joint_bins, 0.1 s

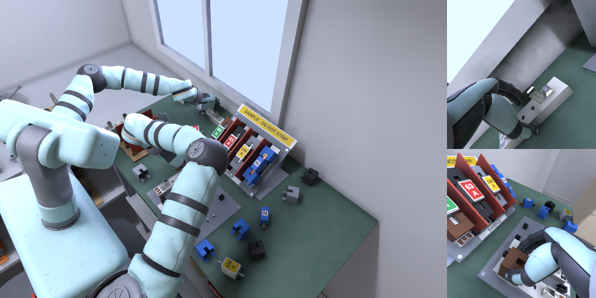R joints 129 12 -90 92 -129 129 -25, 432 83 78, 42 15 -89, 3 -99 -16, 33, tips 13 15 104, 18 61 105, 3 61 105. L joints 103 66 -96 86 -130 50 -131, 695 258 28, 12 0 -99, -99 -1 -12, 46, tips 12 -10 105, 18 -69 106, 4 -69 105. Torso joints 155. Base. Camera 144 -422 803, 44 49 -76, 74 -67 0

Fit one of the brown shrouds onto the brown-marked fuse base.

126 125 128 126 124 133 125 57 128 128 128 128 128 128 128 128 128 127 127 128 127 128 128 129 146 128 128 128 128 128 128 128 128 128 128 128 128 128
